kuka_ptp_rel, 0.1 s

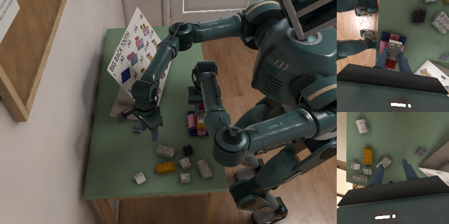R joints 90 2 -90 60 -90 91 30, 537 22 827, 0 0 -100, 46 -89 0, 51. L joints 91 12 -91 112 91 -89 -1, 328 -23 823, 0 0 -100, 98 -19 0, 30. Torso joints 256. Base. Camera 590 683 1694, -12 -64 -76, -97 22 -3

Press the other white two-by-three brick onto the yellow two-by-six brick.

R: PTP_REL {A1 0.00, A2 0.02, A3 0.00, A4 0.06, A5 0.00, A6 -0.01, A7 0.03}
L: PTP_REL {A1 0.21, A2 -0.24, A3 0.00, A4 0.15, A5 -0.26, A6 -0.07, A7 0.38}
L: GRIP(51.4)
